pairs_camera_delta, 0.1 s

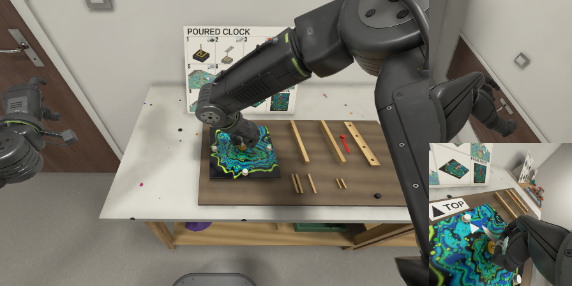R 87 3 558, 0 64 76, 97 -17 14, 4, tips 14 27 90, 15 49 92, 5 38 53, -9 36 47, -18 35 43. L -405 -109 456, -28 -23 93, 19 94 28, 45, tips 13 0 102, 13 -79 103, 5 -37 62, -8 -34 55, -18 -33 51. Base. Head 0 50. Camera 497, 0 -64 -77

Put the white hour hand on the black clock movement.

R: position x=+0 y=+4 z=+5 rotation rx=+0.0 ry=+0.0 rz=+0.0 grip=-3 thumb thumb_x=+0 thumb_y=+5 thumb_z=-2 index index_x=+1 index_y=-4 index_z=-2 middle middle_x=+0 middle_y=+0 middle_z=+0 ring ring_x=+0 ring_y=-1 ring_z=+1 little little_x=+0 little_y=+0 little_z=+0 | L: position x=+0 y=+0 z=+0 rotation rx=+0.0 ry=-0.1 rz=+0.1 grip=-1 thumb thumb_x=+1 thumb_y=-1 thumb_z=+0 index index_x=+0 index_y=+0 index_z=+0 middle middle_x=+0 middle_y=+0 middle_z=+1 ring ring_x=+0 ring_y=+0 ring_z=+0 little little_x=+0 little_y=+0 little_z=+0 | base forward=+0 left=+0 turn_left=+0.0 | head pan=+0.0 tilt=-0.1
